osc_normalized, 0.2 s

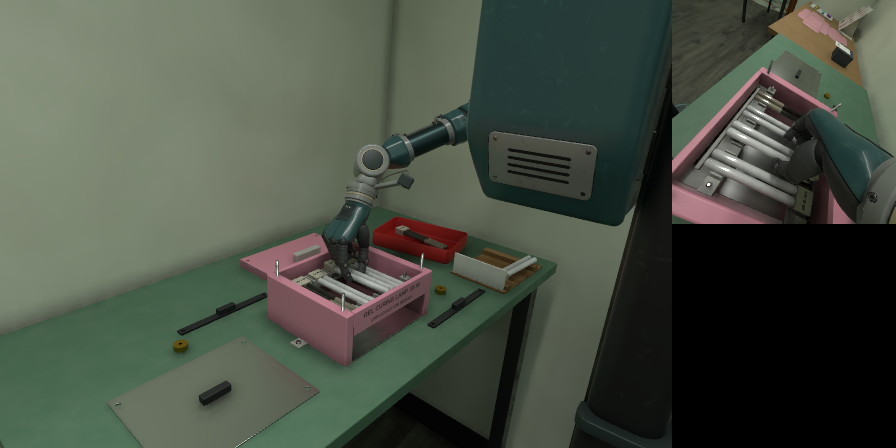R 404 -87 889, -18 -6 -98, 6 100 -7, 12, tips 15 28 124, 15 65 126, 7 45 62, -10 42 57, -21 39 53. Camera -114 592 1322, 60 -71 -36, -76 -65 3

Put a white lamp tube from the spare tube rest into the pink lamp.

[0.001, -0.001, -0.027, 0.000, 0.000, 0.000, 1.00, 0.000, 0.000, 0.000, 0.000, 0.000, 0.000, 0.000, 0.000, 0.000, 0.000, 0.000, 0.000, 0.000, 0.000, 0.000]
